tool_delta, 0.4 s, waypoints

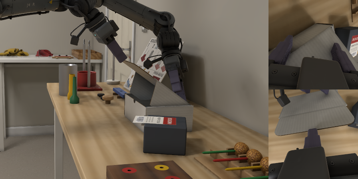R -38 101 1179, 59 79 18, 30 0 -96, 0. L 158 220 1210, 17 82 -55, -29 -49 -82, 92. Base. Camera 1186, 1 17 99, 100 -3 0

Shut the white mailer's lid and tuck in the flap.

R487500519500505500500 L499500501500500500500 B500500500
